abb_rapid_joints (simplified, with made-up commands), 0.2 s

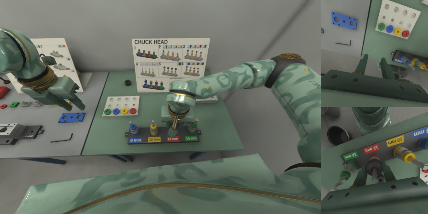R joints 84 31 -98 130 -138 104 78, 303 -91 105, 0 0 -100, 18 98 0, 40. L joints 85 65 -73 126 133 -122 100, 372 275 217, 0 0 -100, -6 -100 0, 37. Torso joints 380. Base. Camera 121 -8 544, 54 -7 -84, -12 -99 0
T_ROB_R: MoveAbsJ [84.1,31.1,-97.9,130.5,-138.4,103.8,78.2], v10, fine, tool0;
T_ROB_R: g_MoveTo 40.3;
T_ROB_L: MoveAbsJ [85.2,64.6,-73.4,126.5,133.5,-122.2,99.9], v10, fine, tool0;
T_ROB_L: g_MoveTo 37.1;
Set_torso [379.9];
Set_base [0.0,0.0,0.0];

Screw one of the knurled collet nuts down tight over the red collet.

T_ROB_R: MoveAbsJ [79.6,31.5,-93.3,130.4,-142.5,109.3,100.4], v100, fine, tool0;
T_ROB_R: g_MoveTo 30.5;
T_ROB_L: MoveAbsJ [85.2,64.5,-73.4,126.4,133.4,-122.2,99.9], v10, fine, tool0;
